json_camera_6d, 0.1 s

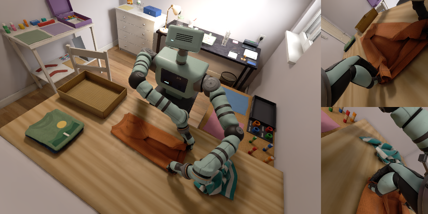R 150 218 868, -12 65 75, 64 63 -44, 2, tips 13 34 102, 17 48 104, 3 50 104. L 65 324 764, -12 66 74, 87 43 -24, 1, tips 14 -33 103, 17 -48 105, 4 -46 104. Base. Camera 794, 12 -65 -75
{"right": {"position": [0.150, 0.218, 0.868], "rotation": [0.755, -0.434, 0.491, 0.645, 0.626, -0.438], "gripper": 0.002, "thumb": [0.013, 0.034, 0.102], "index": [0.017, 0.048, 0.104], "middle": [0.003, 0.050, 0.104]}, "left": {"position": [0.065, 0.324, 0.764], "rotation": [0.483, -0.616, 0.622, 0.868, 0.434, -0.243], "gripper": 0.001, "thumb": [0.014, -0.033, 0.103], "index": [0.017, -0.048, 0.105], "middle": [0.004, -0.046, 0.104]}, "base": [0.000, 0.000, 0.000]}

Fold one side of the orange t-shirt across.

{"right": {"position": [0.147, 0.199, 0.852], "rotation": [0.770, -0.426, 0.475, 0.628, 0.637, -0.447], "gripper": 0.000, "thumb": [0.015, 0.048, 0.096], "index": [0.017, 0.038, 0.100], "middle": [0.004, 0.045, 0.102]}, "left": {"position": [0.065, 0.308, 0.748], "rotation": [0.481, -0.607, 0.632, 0.869, 0.424, -0.254], "gripper": 0.000, "thumb": [0.015, -0.049, 0.097], "index": [0.017, -0.036, 0.100], "middle": [0.004, -0.043, 0.103]}, "base": [0.000, 0.000, 0.000]}
